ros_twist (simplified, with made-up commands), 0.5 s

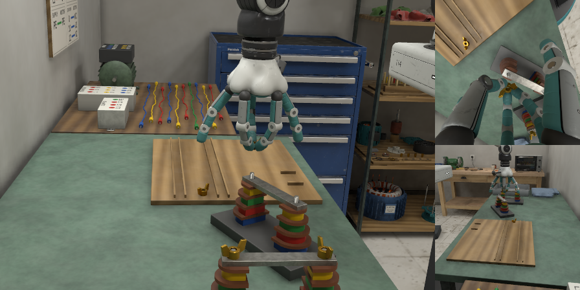R 520 189 175, 0 -1 -100, -4 100 -1, 12, tips 0 -14 146, 89 -29 145, 8 12 146, -8 11 146, -89 -29 146. Base. Camera 671 1071 451, -9 -95 -31, -100 9 4

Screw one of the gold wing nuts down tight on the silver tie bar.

twist: {linear: {x: 0.001, y: 0.008, z: -0.011}, angular: {x: 0.00, y: 0.00, z: 0.01}}
gripper: {position: 0.000}
thumb: {thumb_x: 0.000, thumb_y: 0.000, thumb_z: 0.000}
index: {index_x: 0.000, index_y: 0.000, index_z: 0.000}
middle: {middle_x: 0.002, middle_y: -0.002, middle_z: -0.001}
ring: {ring_x: 0.000, ring_y: 0.000, ring_z: 0.000}
little: {little_x: 0.000, little_y: 0.000, little_z: 0.000}
cmd_vel: {linear: {x: 0.000, y: 0.000}, angular: {z: 0.000}}
